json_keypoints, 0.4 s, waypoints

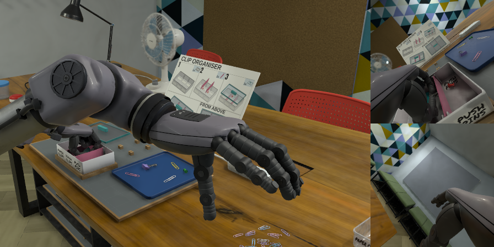R 691 -244 335, 47 -31 -83, 79 -27 55, 96, tips 15 -12 123, 26 105 124, 5 106 125, -16 106 122, -40 102 103. L 268 452 40, 17 17 -97, -69 -69 -24, 0, tips 15 -35 108, 22 -55 109, 5 -44 67, -12 -41 59, -27 -39 54. Base. Camera 636 -648 589, -5 93 -37, 100 5 0
{"right": {"points": [634.9, -206.3, 434.4, 645.6, -228.4, 303.4, 737.2, -259.3, 367.4], "thumb": [15.0, -12.0, 123.1], "index": [25.9, 105.4, 124.4], "middle": [5.0, 106.3, 125.3], "ring": [-16.1, 106.2, 121.7], "little": [-39.7, 102.0, 103.2]}, "left": {"points": [248.0, 431.1, 156.3, 261.5, 445.0, 37.4, 275.2, 458.7, 42.3], "thumb": [14.9, -35.0, 108.4], "index": [21.6, -54.8, 109.3], "middle": [5.0, -43.7, 67.4], "ring": [-11.6, -41.4, 59.4], "little": [-27.4, -38.8, 53.9]}, "base": [0.0, 0.0, 0.000]}

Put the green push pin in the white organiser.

{"right": {"points": [634.7, -206.4, 434.1, 645.2, -228.7, 303.1, 736.9, -259.7, 367.1]}, "left": {"points": [248.1, 430.9, 159.8, 259.0, 442.2, 40.0, 278.0, 461.1, 46.7], "thumb": [14.8, -28.4, 108.3], "index": [21.7, -62.7, 109.1], "middle": [5.0, -43.7, 71.4], "ring": [-11.6, -40.4, 63.5], "little": [-27.4, -37.8, 56.9]}, "base": [0.4, -0.1, 0.000]}
